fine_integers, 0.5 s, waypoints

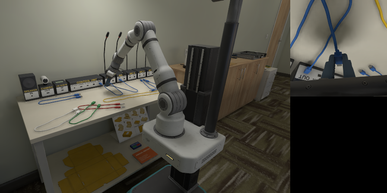R 84 -633 871, 29 -31 -91, 73 69 0, 15. Base. Camera 662 507 1301, -60 -70 -38, -77 63 3
8387,-63321,87096,10817,25068,-2413,1475,0,0,0

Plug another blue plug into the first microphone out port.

-2443,-69446,86983,17905,21259,-4050,0,7,-1,0
